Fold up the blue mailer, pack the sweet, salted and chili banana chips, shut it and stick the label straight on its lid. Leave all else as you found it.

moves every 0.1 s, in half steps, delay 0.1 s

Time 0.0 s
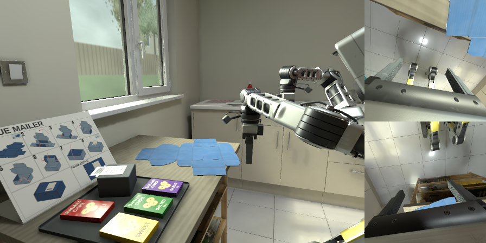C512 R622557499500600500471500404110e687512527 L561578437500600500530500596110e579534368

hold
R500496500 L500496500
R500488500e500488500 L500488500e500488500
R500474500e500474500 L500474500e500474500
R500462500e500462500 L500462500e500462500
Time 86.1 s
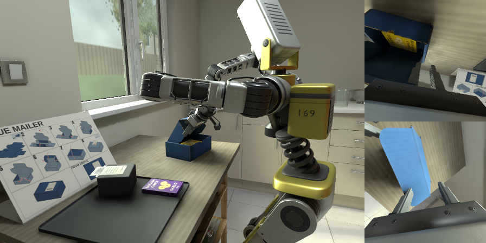C512 R520547533460587528429451551065e604483552 L504569494457574551436515425024e480511421

L412514519489520449504
L401520547484510454500
L404526559480504462504
L418528558479502470500
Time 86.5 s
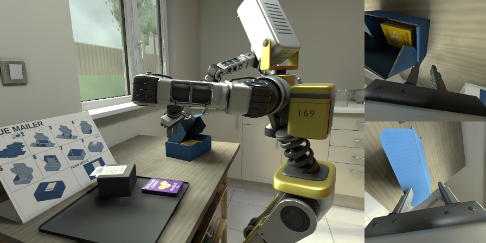C512 R520547533460587528429451551065e604483552 L482573501494589546437532430032e477513405

L432524554482502474500
L439522550484500478500
R491500489 L464528563483500484528
R473500465 L501534589482498494500
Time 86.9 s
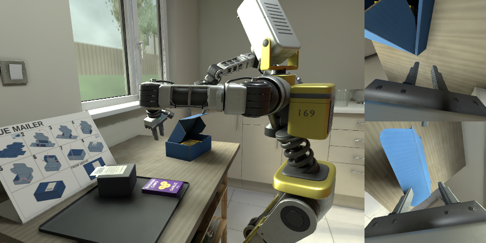C512 R520547533460587528429451551065e603482551 L470578513510593534442533426060e480519424

R461502446 L536538606481498504530
R458502440e437484462 L560536608485498513500
R465500450500500500500 L560528586488498515500
R481500472 L534514546
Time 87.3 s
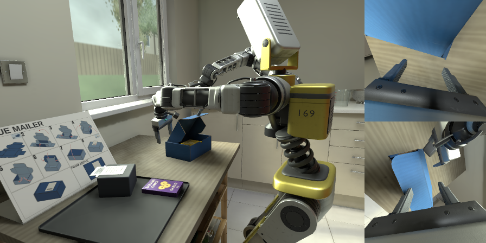C512 R512547522461587528429452551065e594480546 L478584533506597525442524422090e492522447

L509506515
R498500498
R498500500
hold
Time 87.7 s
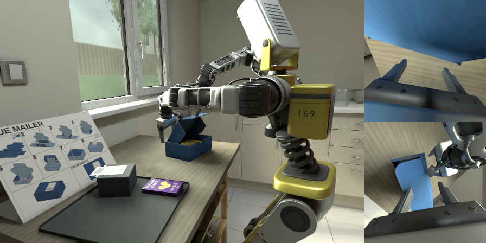C512 R511547520461588528429452551065e590479544 L481586536503597523441521422090e498523454

hold
R498500498 L513516489495502491500
R498504496500502500500 L524530480489502485500
R507524491 L522528482489502487500
R517546486 L513516489493502491500
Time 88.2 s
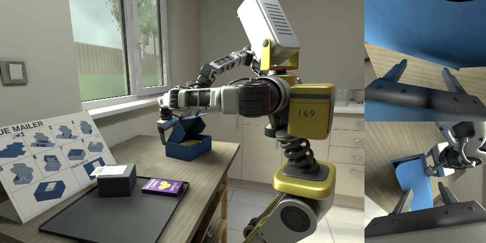C512 R511547520461588529429452551065e589480544 L484589534510598519442521421090e499526455

R520560484 L508508497
R513564489
R500562498498500498500
R489558507496500496500
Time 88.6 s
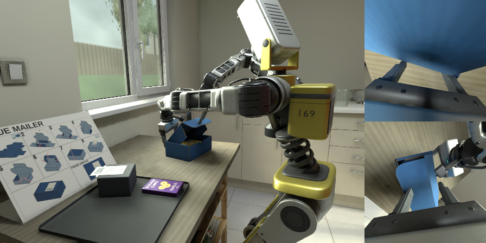C512 R514558517461588529429452551065e587483544 L485591533513598517442521421090e500527456

R483546512503500506500
R483538514509500511500e482512494
R483540514491500487500
R482544516472502461500
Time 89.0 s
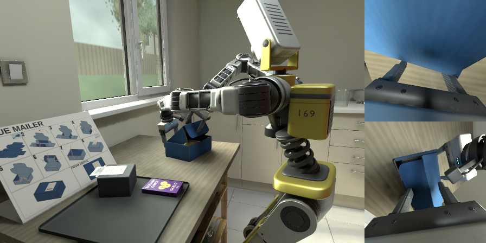C512 R512568519459586530430449551065e582488545 L485591533512598517442521421090e500527456

R487538511473500465500
R498530500486498481500
R507524495496500496497
R509524493502500504500
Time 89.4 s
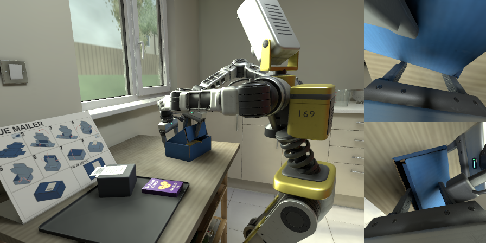C512 R510576520479596516422474557065e579495546 L485591533512598517442521421090e500527456

R511522491500500500500
R511516491495500493500
R509512493
R506508497495500493500
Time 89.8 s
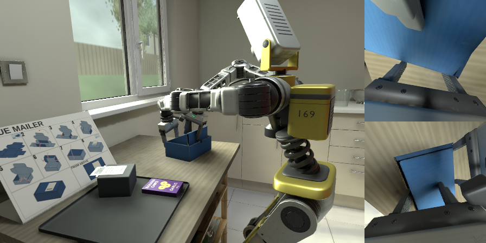C512 R511579519479596516422474557064e578496546 L485591533513598517442521421090e500527456

R504506496496500496500
hold
hold
hold
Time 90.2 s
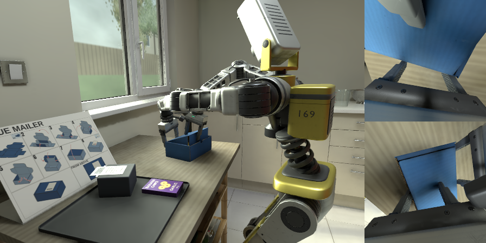C512 R512580519480597515422475557064e578496546 L485591533512598517442521421090e500527456

R511510493491498489520
R517516488486498481500
R517518488484500478500
R509518493486500481500
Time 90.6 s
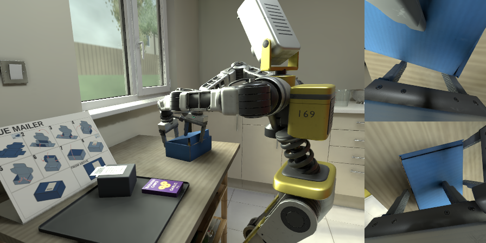C512 R514582517489599508420486558084e577499546 L485591533512598517442521421090e500527456

R509522495489498485500
R507522495493500489500
R504516496495500493500
hold
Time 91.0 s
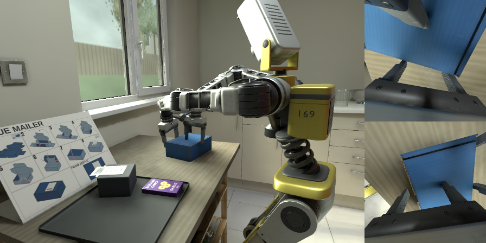C512 R515585517496600503419495558084e576502546 L485591533512598517442521421090e500527456

hold
hold
R502466504496508496500 L484464496
R499434510493520493492e514472501 L471430489500496500500
R496436524485542488500e514480503 L465428466494474497500
